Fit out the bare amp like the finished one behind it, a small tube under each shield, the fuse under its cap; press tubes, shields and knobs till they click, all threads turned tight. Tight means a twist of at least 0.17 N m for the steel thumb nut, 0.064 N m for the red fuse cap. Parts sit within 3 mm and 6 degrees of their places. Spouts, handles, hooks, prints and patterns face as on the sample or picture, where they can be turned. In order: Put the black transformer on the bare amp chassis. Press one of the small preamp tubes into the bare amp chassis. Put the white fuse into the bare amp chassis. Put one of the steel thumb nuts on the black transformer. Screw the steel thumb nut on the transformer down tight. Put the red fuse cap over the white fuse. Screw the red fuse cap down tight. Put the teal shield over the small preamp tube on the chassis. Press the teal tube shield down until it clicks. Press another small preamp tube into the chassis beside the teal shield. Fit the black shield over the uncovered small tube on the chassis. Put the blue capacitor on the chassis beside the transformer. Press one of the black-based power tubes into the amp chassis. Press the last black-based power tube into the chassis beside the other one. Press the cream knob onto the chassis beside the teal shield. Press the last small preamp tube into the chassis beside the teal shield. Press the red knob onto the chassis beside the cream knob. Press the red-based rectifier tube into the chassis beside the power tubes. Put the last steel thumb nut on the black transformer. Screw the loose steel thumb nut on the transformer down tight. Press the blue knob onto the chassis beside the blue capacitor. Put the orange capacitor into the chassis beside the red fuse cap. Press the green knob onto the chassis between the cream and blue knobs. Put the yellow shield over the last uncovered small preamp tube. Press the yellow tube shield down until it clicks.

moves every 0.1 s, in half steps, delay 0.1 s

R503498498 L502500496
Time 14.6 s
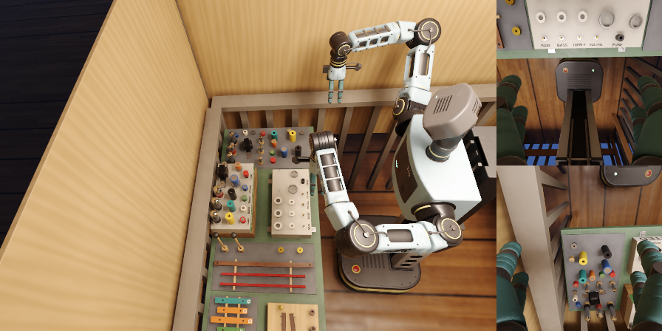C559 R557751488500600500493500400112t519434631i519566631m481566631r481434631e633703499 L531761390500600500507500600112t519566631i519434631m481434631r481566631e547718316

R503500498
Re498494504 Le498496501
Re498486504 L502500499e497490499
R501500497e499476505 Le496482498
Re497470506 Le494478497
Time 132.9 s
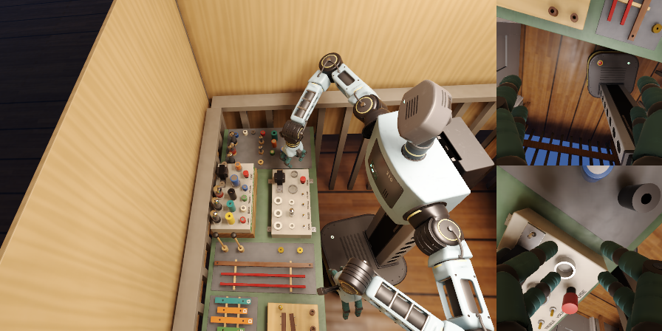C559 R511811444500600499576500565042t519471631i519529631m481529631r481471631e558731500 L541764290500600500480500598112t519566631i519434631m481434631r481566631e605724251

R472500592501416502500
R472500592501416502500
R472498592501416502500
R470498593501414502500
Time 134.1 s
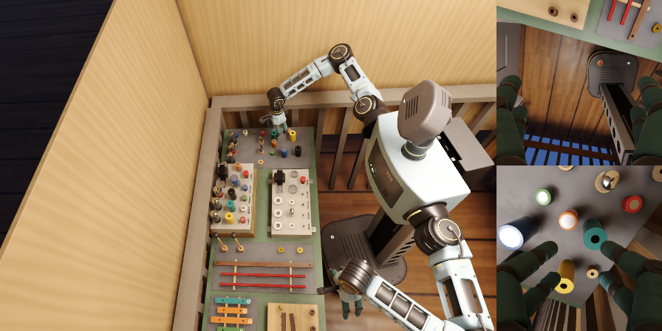C559 R496813489500600499449501586042t519471631i519529631m481529631r481471631e564726502 L541764290500600500480500598112t519566631i519434631m481434631r481566631e605724251

R498530513
hold
hold
hold
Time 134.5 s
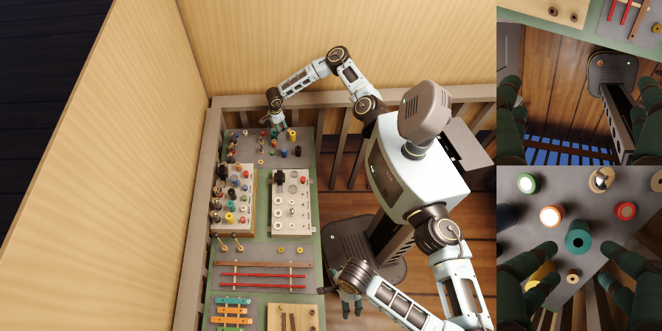C559 R495817492500600500443500582042t519471631i519529631m481529631r481471631e562728501 L541764290500600500480500598112t519566631i519434631m481434631r481566631e605724251

hold
R504512499
R506524498
R506536498
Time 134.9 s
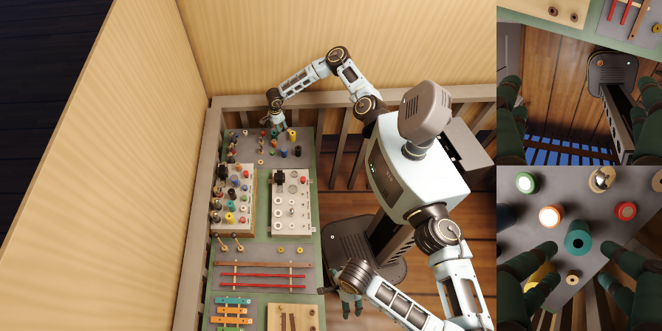C559 R495819492500600500443500582042t519471631i519529631m481529631r481471631e562728501 L541764290500600500480500598112t519566631i519434631m481434631r481566631e605724251

R506538498t500505500i500494500m500495501r500504501
R504530499
R504518501t500506499i500494499m500495500r500504500
Rt500505500i500495500m500494500r500505500
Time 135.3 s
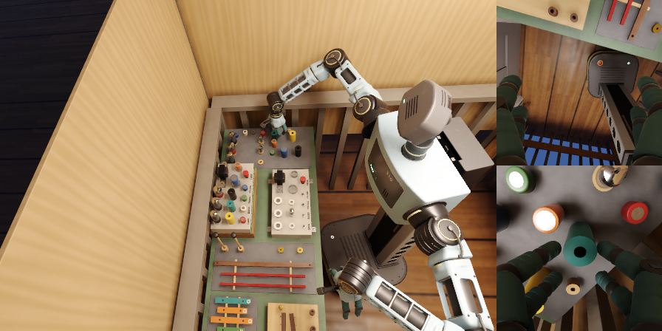C559 R495824492500600500443500582032t519476631i519524631m481524632r481474631e561730501 L541764290500600500480500598112t519566631i519434631m481434631r481566631e605724251

R502502499t500501500i500498500m500498500r500502500
Rt500504499i500493498m500493498r500507498
Rt500508497i500486495m500488495r500512496
R502498499t500510496i500483494m500484494r500515495
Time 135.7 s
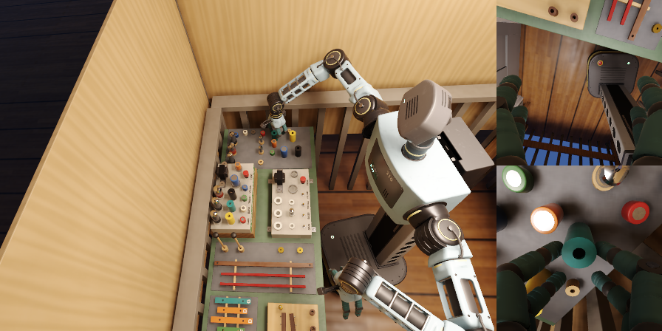C559 R495825492500600500443500582027t519478631i519522631m481518630r481481630e560730501 L541764290500600500480500598112t519566631i519434631m481434631r481566631e605724251

R502492499m500488496
R502472499t500511497i500483495m500492498r500508498
R501448498m500497499r500504499
R504414493
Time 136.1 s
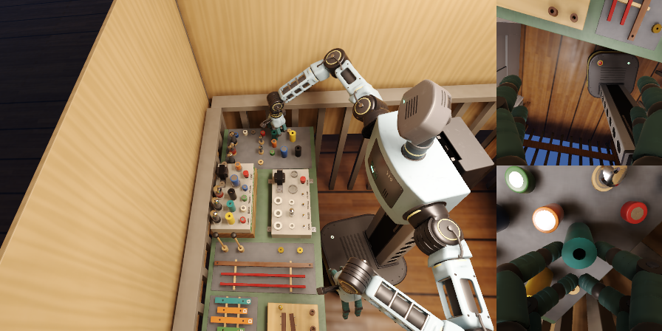C559 R495821492500600500443500582026t519479630i519521631m481506626r481492627e562729501 L541764290500600500480500598112t519566631i519434631m481434631r481566631e605724251

R505390482t500509498i500484495m500500501r500500501
R509388455t500508498i500486496m500502501r500498501e532474509
R514402423i500485495
R518430388t500510497i500483494m500499499r500501499
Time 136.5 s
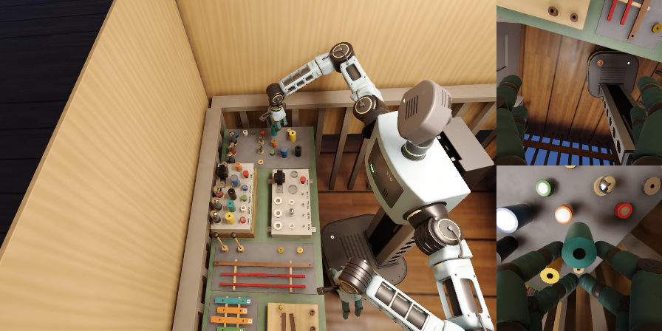C559 R496806488499600500443499582026t519479631i519521631m481507627r481491627e566724502 L541764290500600500480500598112t519566631i519434631m481434631r481566631e605724251

R521456364m500498499r500502499
R524476346i500482494
R527486335
R527488329
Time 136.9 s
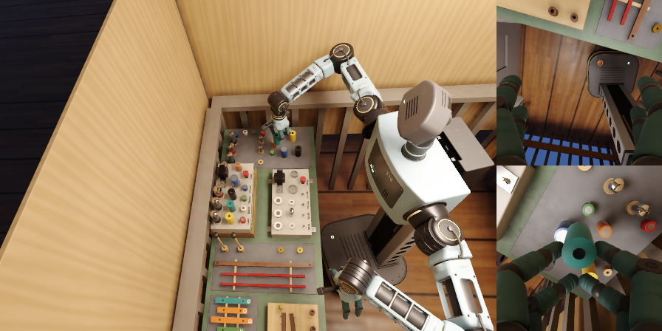C559 R499799462500600501443499582026t519479631i519521631m481507626r481492627e563726502 L541764290500600500480500598112t519566631i519434631m481434631r481566631e605724251

R529488326e418548471
R529488326e406552458
R527488329
R527488329
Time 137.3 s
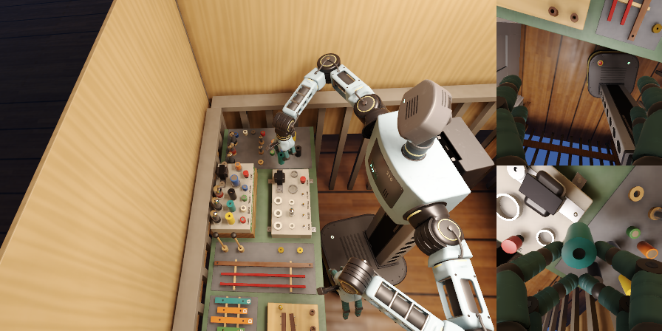C559 R504797434500600501443499582026t519479631i519521631m481507626r481492627e548735495 L541764290500600500480500598112t519566631i519434631m481434631r481566631e605724251

R527488329
R527488329
R527488329
R527488335
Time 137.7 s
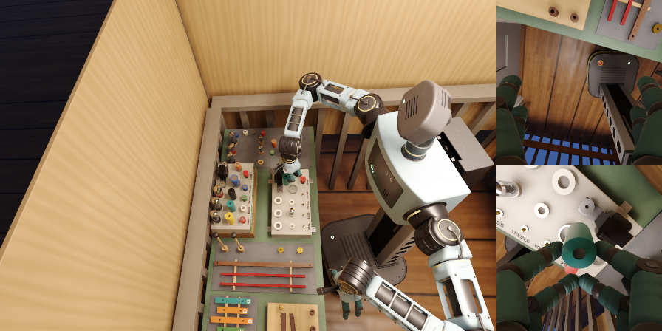C559 R507795406500600501443499582026t519479631i519521631m481507626r481492627e530745478 L541764290500600500480500598112t519566631i519434631m481434631r481566631e605724251

R527490348
R521502385
R517514424
R509516462
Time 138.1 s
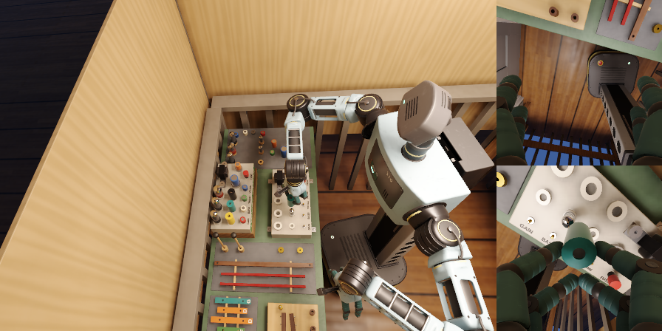C559 R511795384500600501443499582026t519479631i519521631m481507626r481492627e520749459 L541764290500600500480500598112t519566631i519434631m481434631r481566631e605724251

hold
hold
hold
R501500502498500501500
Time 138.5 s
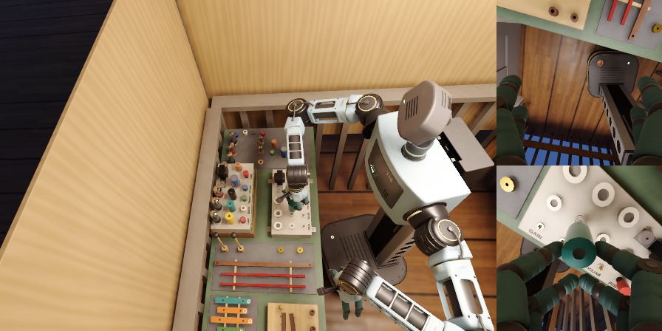C559 R511797382500600500443499582026t519479631i519521631m481507626r481492627e520750458 L541764290500600500480500598112t519566631i519434631m481434631r481566631e605724251

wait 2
R501502504
hold
R499504504
R499506504
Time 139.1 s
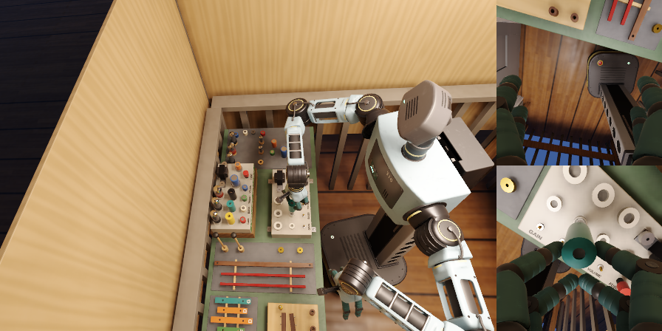C559 R511797382500600500443500582026t519479631i519521631m481507626r481492627e520750458 L541764290500600500480500598112t519566631i519434631m481434631r481566631e605724251

R499512504
R501520502
R501528502
R501536502
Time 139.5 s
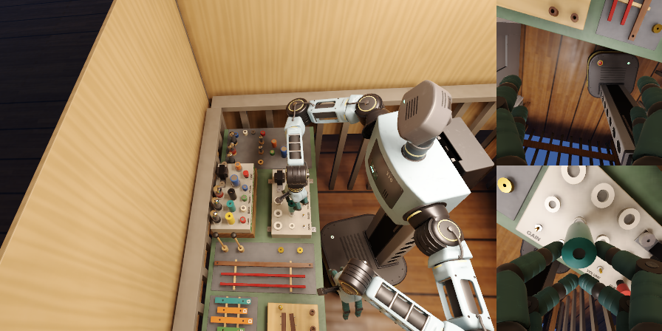C559 R510800383500600500443500582026t519479631i519521631m481507626r481492627e520751458 L541764290500600500480500598112t519566631i519434631m481434631r481566631e605724251

R501544502
R501550502
R503548503
R502540501
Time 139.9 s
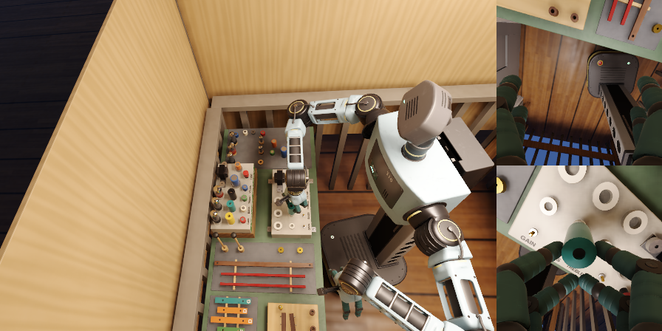C559 R510807383500600500443500582026t519479631i519521631m481507626r481492627e522754458 L541764290500600500480500598112t519566631i519434631m481434631r481566631e605724251

R502530501
R502522501
hold
hold
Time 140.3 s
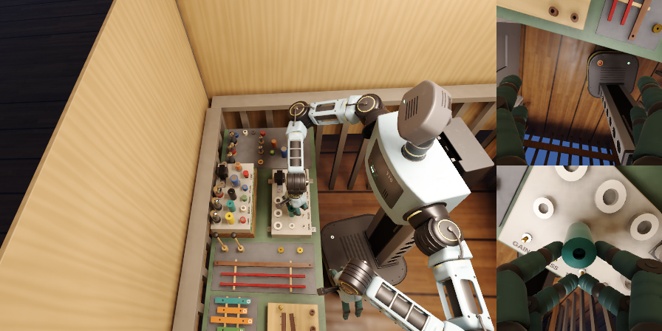C559 R510812383500600500443500582026t519479631i519521631m481507626r481492627e522756458 L541764290500600500480500598112t519566631i519434631m481434631r481566631e605724251

hold
R501500502
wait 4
R503500503
hold
hold
hold
R501500502t500514495i500477491m500494497r500506497
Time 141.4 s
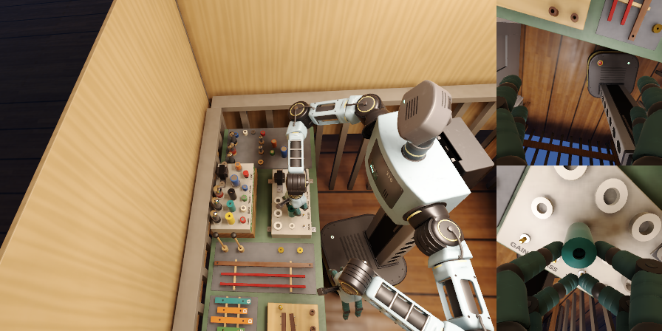C559 R510813383500600500443500582026t519479630i519521631m481507626r481492627e522756459 L541764290500600500480500598112t519566631i519434631m481434631r481566631e605724251

Rt500525489i500462479m500479487r500521487
R501504502t500534481i500452464m500469474r500532474
R501506502t500534481i500451463m500470475
R502510501t500535480i500450461m500469474r500532474
R502514501t499534481
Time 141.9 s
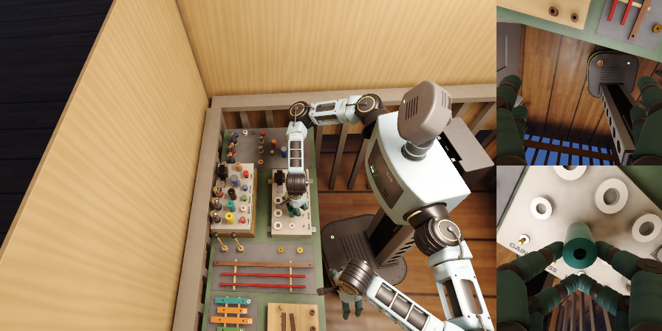C559 R510814383500600500443500582024t519480630i519521631m481504625r481494626e523756458 L541764290500600500480500598112t519566631i519434631m481434631r481566631e605724251

R503516503
R501520504
R501524504
R501528504
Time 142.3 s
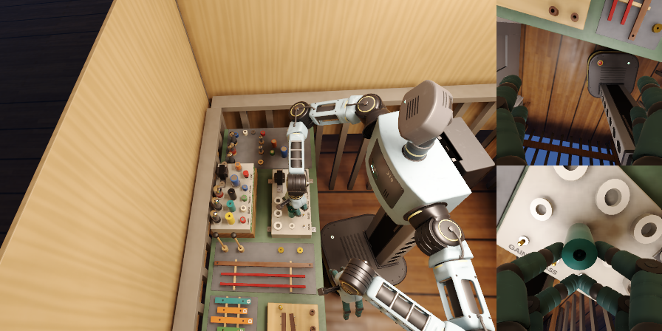C559 R510814383498600499443500582024t518480630i519520631m481504625r481495626e523756459 L542764290500600500480500598112t519566631i519434631m481434631r481566631e605724251

R501528504
hold
hold
hold
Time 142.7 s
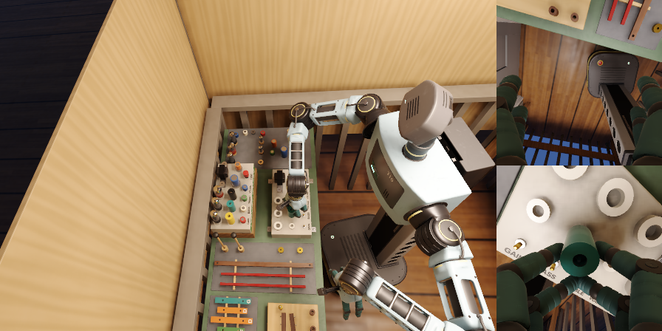C559 R510817383499600499443500582023t517481629i519520631m481504625r481495626e523757458 L541765290500600500480500598112t519566631i519434631m481434631r481566631e605724251

hold
hold
R501494504
R501482504501500498500t501527487i500459475m500475482r500525482
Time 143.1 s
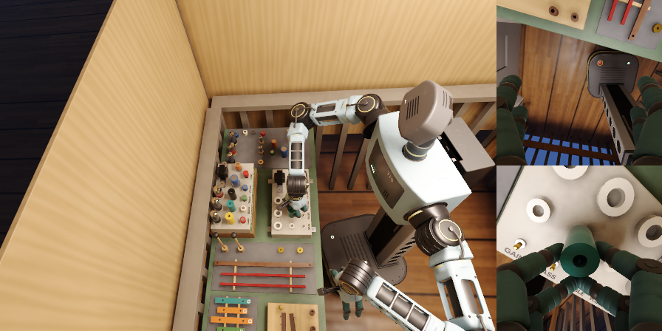C559 R510817383499600499443500582023t517481629i519520631m481504625r481495626e523757458 L541764290500600500480500598112t519566631i519434631m481434631r481566631e605724251

R501480504t500510497i500484495m500491495r500509495
R501482504t500499500i500501500m500501500r500499500
Rt500497500i500502499m500503500r500497500
R503494503t500495500i500504499m500505500r500496500
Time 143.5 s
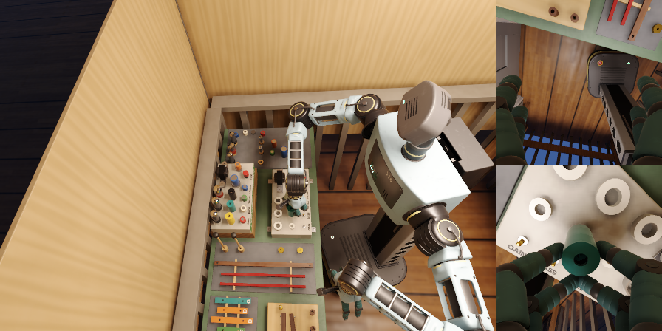C559 R510814383500600500443500582029t518478630i519524631m481506626r481492626e523756459 L541764290500600500480500598112t519566631i519434631m481434631r481566631e605724251

R501494502t500492501i500506499m500515503r500486503
R501494502t501492501m500517504r500484504
R501484502t501497501i500502500m500516504r500485504
R502472501m500510503
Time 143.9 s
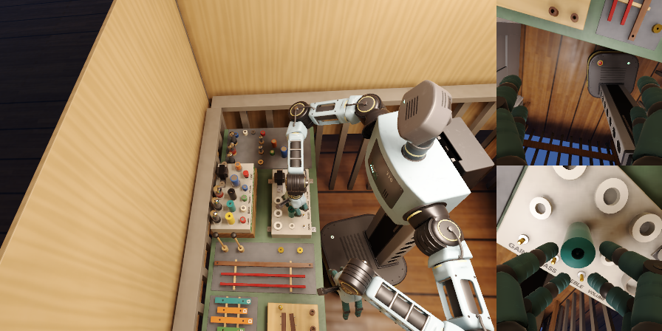C559 R510813383500600500443500582042t518471631i519529631m481521629r481478630e522756459 L541764290500600500480500598112t519566631i519434631m481434631r481566631e605724251

R502462501m500506502r500494502
R504458501t500504500i500496500m500497501r500503501
R502468501t500504500
R502480501t500504500i500496500r500505500
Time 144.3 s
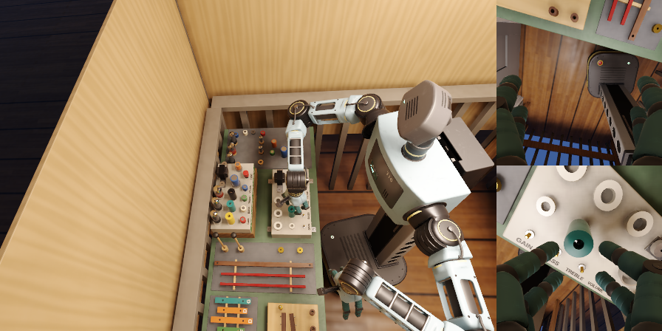C559 R510807383500600500443500582035t519474631i519526631m481523631r481476631e521754459 L541764290500600500480500598112t519566631i519434631m481434631r481566631e605724251

R501490502t500504500i500496500m500495500r500505500
R501492502t500504500i500496500m500495500r500505500
Rt500504500i500496500m500495500r500505500
Rt500504500i500496500m500495500r500505500
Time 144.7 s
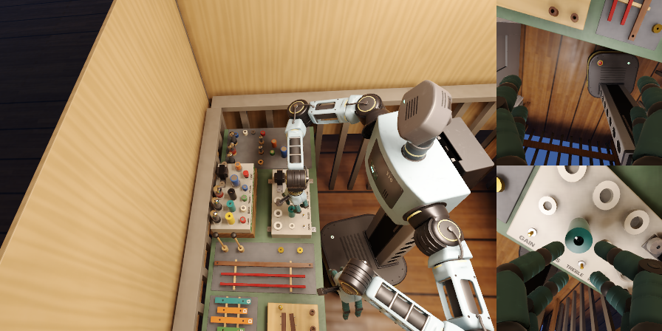C559 R510806383500600500443500582026t519479631i519521631m481518631r481482631e521753459 L541764290500600500480500598112t519566631i519434631m481434631r481566631e605724251

Rt500504500i500496500m500495500r500505500
R502500501t500504500i500496500m500495500r500505500
Rt500504500i500496500m500495500r500505500
Rt500504500i500496500m500495500r500505500
